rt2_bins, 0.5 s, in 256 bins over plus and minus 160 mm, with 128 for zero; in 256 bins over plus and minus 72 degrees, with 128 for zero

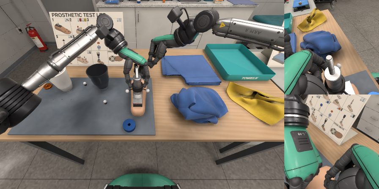R 540 -33 990, -23 41 -88, 87 49 0, 0, tips 14 38 124, 17 48 125, 6 44 69, -10 42 61, -21 40 55. L 455 17 954, -48 -1 -88, -3 100 0, 24, tips 15 -20 124, 15 -72 125, 6 -45 64, -10 -43 56, -22 -41 51. Base. Head 0 42. Camera 147 0 1267, 64 0 -77, 0 -100 0

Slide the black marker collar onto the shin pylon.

0 128 128 128 128 128 128 255 128 127 128 128 128 128 128 128 128 128 128 128 128 128 129 128 128 116 128 128 128 180 128 137 129 128 119 129 128 128 128 128 128 128 128 128 128 128 128 128 128 128
